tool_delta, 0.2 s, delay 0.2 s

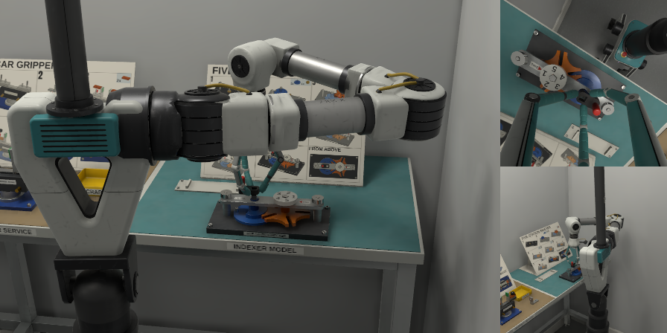R -5 677 1312, 0 100 0, -99 0 13, 24, tips 0 -18 199, 17 10 199, -16 9 200. Base. Camera 766, -1 43 90, 100 2 0

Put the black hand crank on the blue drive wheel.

R500500508500500498485t500504499i492497498m508496498 B500500500
